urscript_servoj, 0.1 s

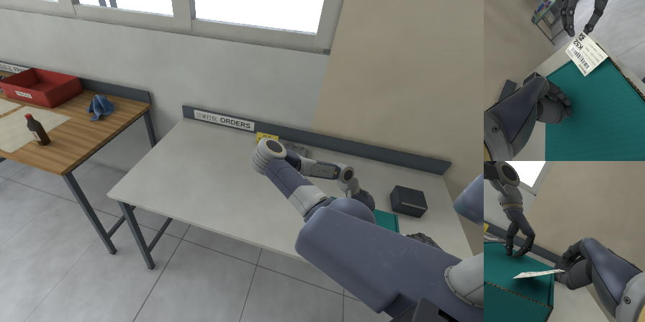R joints -42 -22 -4 131 -38 -24 43, 370 37 172, 63 49 -61, 59 21 78, 17, tips 15 31 124, 21 62 125, 4 62 125, -13 62 122, -27 65 110. L joints 75 101 -108 112 -58 36 136, 411 213 120, 3 -4 -100, -51 86 -5, 3, tips 15 -38 125, 21 -56 126, 4 -56 125, -13 -56 122, -27 -59 109. Torso joints 544. Base. Camera -363 179 923, 57 48 -66, 67 -74 4
servoj([-0.7276, -0.3826, -0.0753, 2.2784, -0.6671, -0.4207, 0.7545]) # right
rq_move(211) # right
set_thumb([0.015, 0.031, 0.124]) # right
set_index([0.021, 0.062, 0.125]) # right
set_middle([0.004, 0.062, 0.125]) # right
set_ring([-0.013, 0.062, 0.122]) # right
set_little([-0.027, 0.065, 0.110]) # right
servoj([1.3124, 1.7654, -1.8803, 1.9464, -1.0092, 0.6215, 2.3758]) # left
rq_move(247) # left
set_thumb([0.015, -0.038, 0.125]) # left
set_index([0.021, -0.056, 0.126]) # left
set_middle([0.004, -0.056, 0.125]) # left
set_ring([-0.013, -0.056, 0.122]) # left
set_little([-0.027, -0.059, 0.109]) # left
set_torso([0.544])
set_base([0.000, 0.000, 0.0000])

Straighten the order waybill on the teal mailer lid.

servoj([-0.7288, -0.3817, -0.0735, 2.2776, -0.6648, -0.4208, 0.7534]) # right
rq_move(209) # right
set_thumb([0.015, 0.031, 0.125]) # right
servoj([1.3120, 1.7632, -1.8820, 1.9451, -1.0103, 0.6207, 2.3740]) # left
rq_move(244) # left
set_thumb([0.015, -0.037, 0.124]) # left
set_index([0.021, -0.055, 0.126]) # left
set_middle([0.004, -0.056, 0.124]) # left
set_ring([-0.013, -0.057, 0.122]) # left
set_base([0.000, 0.000, -0.0004])
